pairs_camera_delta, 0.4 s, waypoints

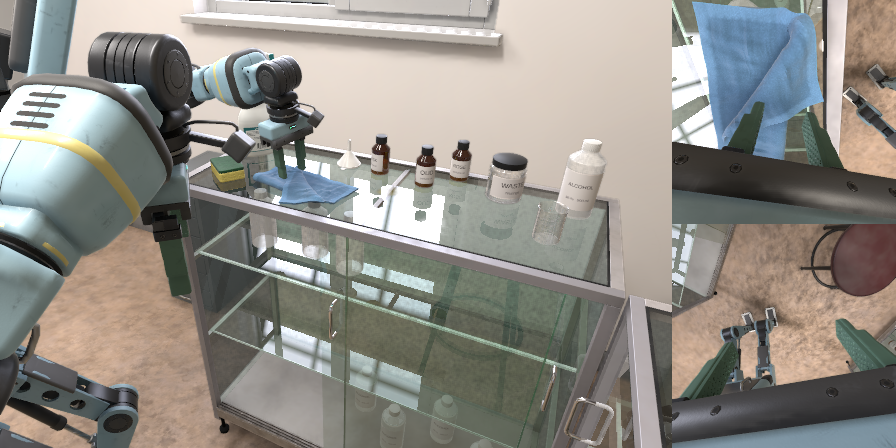R -184 35 548, 0 86 51, 28 49 -83, 110. L -100 -126 1056, 7 82 56, -73 43 -54, 44. Camera 1453, 0 -86 -50

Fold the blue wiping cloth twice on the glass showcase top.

R: position x=+0 y=-1 z=+0 rotation rx=-0.3 ry=+0.1 rz=-0.1 | L: position x=-4 y=+23 z=-24 rotation rx=-0.3 ry=+1.5 rz=+1.0
